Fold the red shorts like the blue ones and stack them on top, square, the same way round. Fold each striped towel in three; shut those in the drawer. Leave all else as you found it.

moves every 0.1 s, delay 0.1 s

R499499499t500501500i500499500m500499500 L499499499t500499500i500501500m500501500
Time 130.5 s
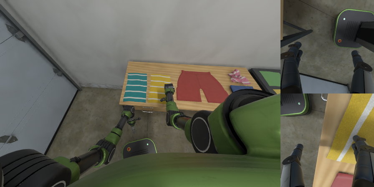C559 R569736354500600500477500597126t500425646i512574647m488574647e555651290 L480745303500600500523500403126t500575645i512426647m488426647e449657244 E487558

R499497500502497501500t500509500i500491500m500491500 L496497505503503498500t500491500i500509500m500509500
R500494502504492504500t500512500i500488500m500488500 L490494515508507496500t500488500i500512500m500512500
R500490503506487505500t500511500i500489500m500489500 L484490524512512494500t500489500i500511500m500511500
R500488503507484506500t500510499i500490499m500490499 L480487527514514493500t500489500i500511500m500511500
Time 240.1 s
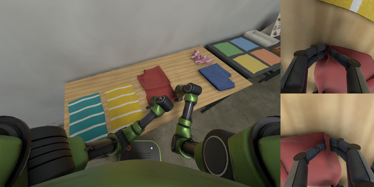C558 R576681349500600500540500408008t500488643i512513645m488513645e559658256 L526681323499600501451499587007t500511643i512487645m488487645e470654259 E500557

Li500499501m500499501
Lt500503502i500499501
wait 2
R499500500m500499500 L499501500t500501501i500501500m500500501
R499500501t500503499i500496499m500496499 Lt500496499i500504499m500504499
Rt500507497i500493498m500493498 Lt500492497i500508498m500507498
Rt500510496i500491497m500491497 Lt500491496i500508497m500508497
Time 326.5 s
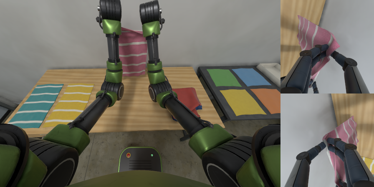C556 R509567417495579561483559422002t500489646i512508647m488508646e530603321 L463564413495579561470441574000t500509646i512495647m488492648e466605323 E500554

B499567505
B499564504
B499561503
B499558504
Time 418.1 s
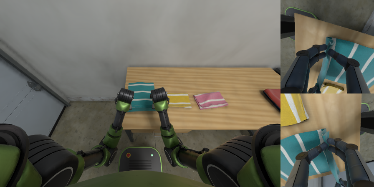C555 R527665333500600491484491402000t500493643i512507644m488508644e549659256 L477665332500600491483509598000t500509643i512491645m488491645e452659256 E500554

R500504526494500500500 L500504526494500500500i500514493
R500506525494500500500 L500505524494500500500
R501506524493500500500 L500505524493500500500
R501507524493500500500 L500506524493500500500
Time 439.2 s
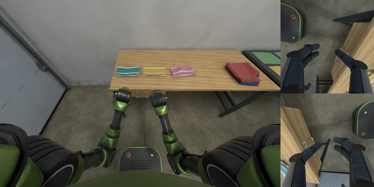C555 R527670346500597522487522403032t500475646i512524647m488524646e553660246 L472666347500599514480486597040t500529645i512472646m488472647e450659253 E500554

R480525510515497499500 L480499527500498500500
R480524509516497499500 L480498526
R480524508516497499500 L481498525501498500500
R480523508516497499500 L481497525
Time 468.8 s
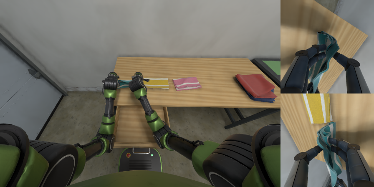C555 R495652384500587550490549414005t500489643i512511645m488511645e534651275 L450652383500587550475452584003t500511644i512490645m488490644e447656267 E500554

hold
R511498485500501501500 L510498485
R521497471500502501500 L520497471
R529497459 L529497459
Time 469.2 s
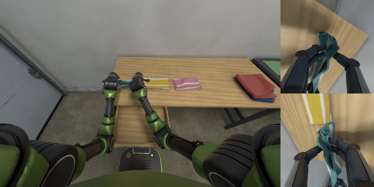C555 R496652381500587550490549414005t500489643i512511645m488511645e534651274 L451652381500587550475452584003t500511644i512490645m488490644e448656266 E500554

R532496455501503501500 L532496455501501501500
R533497455501503502500 L532496455
R533497456500503502500 L532497456
R532497457500503502500 L531497456
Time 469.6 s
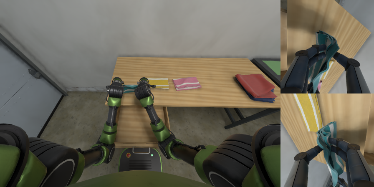C555 R506651368499586550486550414005t500489643i512511645m488511645e541656263 L461651368499586551476451584003t500511644i512490645m488490644e448659256 E500554

R531498456 L531498455499501500500
R528501455500503501500 L528501454
R525505454 L524504454
R522508454 L521508454500501501500
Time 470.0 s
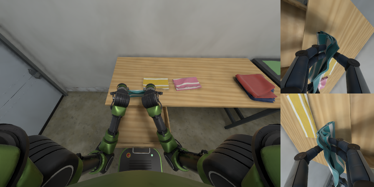C555 R516651353499586550483550415005t500489643i512511645m488511645e549659250 L471651354500587550477451584003t500511644i512490645m488490644e448660247 E500554

R520509455499502501500 L520509454
R520509455 L520510454
R520511457500502501500 L519512456500501500500
R514521468 L514521468
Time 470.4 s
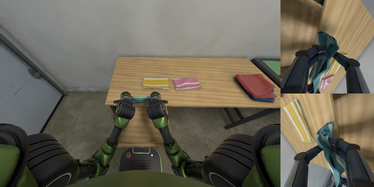C555 R523654339499587550481549415005t500489643i512511645m488511645e558660236 L478654339499586550478451584003t500511644i512490645m488490644e442660236 E500554

R508531482500501500500 L507531481
R503539493 L502540492
R500542498 L500543497
R500543499 L500545499
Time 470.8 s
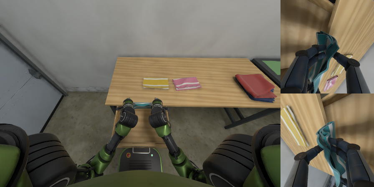C555 R526664333500587550480549415005t500489643i512511645m488511645e566658225 L481664333500586550478451584003t500511644i512490645m488490644e436659229 E500554

R500543498 L500543498
R500538498 L500539498
R500533498 L500533497
R500528499 L499529498
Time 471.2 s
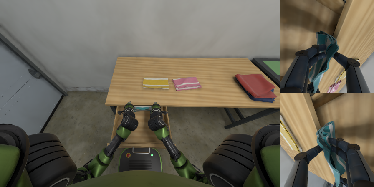C555 R526678333500587550480549415005t500489643i512511645m488511645e569657220 L481677333500586550478451584003t500511644i512490645m488490644e432658225 E500554

R500526499 L499527498
R500526498 L499526498
R500525497 L500525497
R500522490499500500500 L500523490499500501500
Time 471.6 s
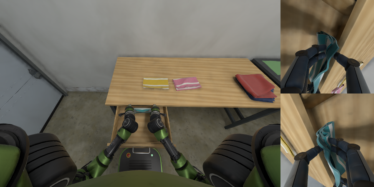C555 R526686332500587550480549415005t500489643i512511645m488511645e570656218 L481686332500587550478451584003t500511644i512490645m488490644e431658223 E500554

R500519483498500500500 L500520482498500500500
R500517476 L499518475497500500500
R500517474497501500500 L499517473497500500500
R500516475 L499516474497500500500
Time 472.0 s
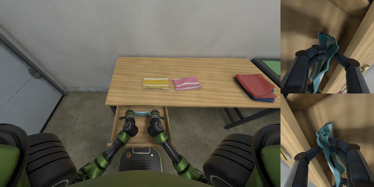C555 R526693327500588548480547414005t500489643i512511645m488511645e573655216 L481693327500588548479453586003t500511644i512490645m488490644e428657221 E500554

R500515477497500501500 L500516477497500500500
R500514479497500500500 L500515479497500500500
R500514479496500500500 L500515479497500500500
R500514480 L499514479497500500500
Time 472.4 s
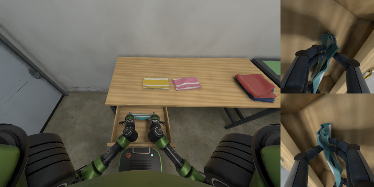C555 R526698319500589545480545413005t500489643i512511645m488511645e578653214 L481698319500589545478456587003t500511644i512490645m488490644e423655219 E500554

R500515480497500500500 L499515479496500500500
R500516480496500500500 L499516480496500501500
R500517480496500500500 L500518480496500500500
R501519480495500500500 L500519480496500500500
